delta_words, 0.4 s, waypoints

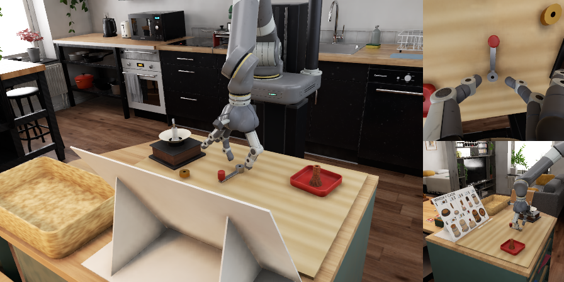R 57 478 932, -3 100 2, -68 -4 73, 50, tips 0 -38 176, 30 123 159, 0 36 178, -30 125 157. Base. Camera 534, -2 41 91, 100 6 0

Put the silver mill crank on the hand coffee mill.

R right 1 down 17 ccw 1 close 14t500506500i500502498m500493499r500500500 B500500500
